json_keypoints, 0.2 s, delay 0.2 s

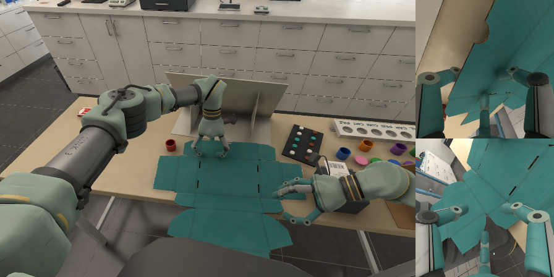R 418 -119 88, -7 81 -58, 24 -55 -80, 66, tips 0 -41 143, 36 20 144, -36 21 144. L 576 118 40, -23 -5 -97, -35 -93 13, 45, tips 0 30 133, 27 -15 133, -26 -15 132. Base. Camera 107 18 610, 68 16 -72, 23 -97 0
{"right": {"points": [426.2, -216.4, 157.1, 407.5, -95.1, 122.4, 428.3, -142.5, 53.2], "thumb": [0.0, -41.1, 142.9], "index": [36.0, 20.2, 143.6], "middle": [-35.7, 20.6, 143.7]}, "left": {"points": [604.4, 123.9, 156.9, 565.0, 87.9, 44.7, 587.4, 147.8, 36.2], "thumb": [0.0, 29.9, 133.0], "index": [26.6, -15.2, 132.7], "middle": [-26.1, -15.3, 132.1]}, "base": [0.0, 0.0, 0.000]}

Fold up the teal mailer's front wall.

{"right": {"points": [465.5, -166.8, 155.3, 456.4, -44.6, 120.2, 448.6, -95.2, 51.2], "thumb": [0.0, -41.2, 142.9], "index": [36.2, 20.2, 143.7], "middle": [-35.6, 20.6, 143.8]}, "left": {"points": [603.9, 123.5, 157.4, 564.6, 87.5, 45.2, 587.0, 147.5, 36.7], "thumb": [0.0, 30.7, 132.7], "index": [26.6, -15.0, 132.1], "middle": [-26.3, -15.5, 132.2]}, "base": [0.1, 0.0, 0.000]}
